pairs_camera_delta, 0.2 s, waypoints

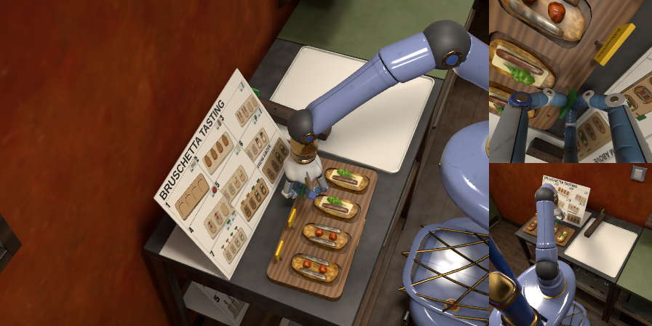R 143 69 1524, 5 59 81, -94 -25 25, 5, tips 0 -14 132, 7 5 132, -7 5 132. Base. Camera 1309, -7 -62 -78

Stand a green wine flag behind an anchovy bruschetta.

position x=+0 y=+0 z=+0 grip=+4 thumb thumb_x=+0 thumb_y=-2 thumb_z=+0 index index_x=+2 index_y=+1 index_z=+0 middle middle_x=-2 middle_y=+1 middle_z=+0
